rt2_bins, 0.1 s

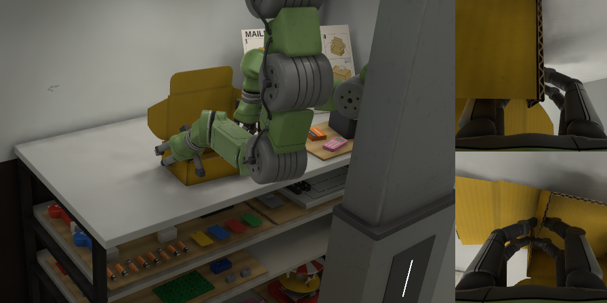R 467 -103 37, 2 1 -100, -11 99 1, 0, tips 18 4 141, 18 18 145, -18 6 141, -18 -8 141. L 514 122 45, 74 -5 -67, 8 100 0, 17, tips 19 13 145, 18 -20 144, -18 -21 148, -18 22 144. Base. Camera -706 965 826, 68 -58 -45, -62 -78 8

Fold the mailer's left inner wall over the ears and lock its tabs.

0 128 128 128 128 128 128 255 128 128 128 128 128 128 128 128 128 128 128 128 130 128 129 128 128 128 224 128 128 128 128 128 128 128 128 128 128 127 128 128 128 128
